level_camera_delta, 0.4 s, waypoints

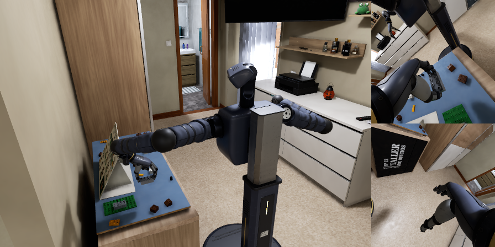R 476 745 1621, 0 100 0, -77 0 64, 96, tips 15 -12 123, 21 106 124, 4 106 125, -13 107 122, -28 104 102. L -231 748 1052, 1 100 1, -94 1 -34, 57, tips 14 -12 125, 24 -84 125, 6 -84 125, -10 -43 56, -22 -42 51. Base. Camera 1681, -2 40 92, 100 5 0

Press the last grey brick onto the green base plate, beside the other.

R500500500500500500500t500500500i500500500r500500500 L360566502499497501485t503458488i498522496m499523494r500501501l501501501 B500500500
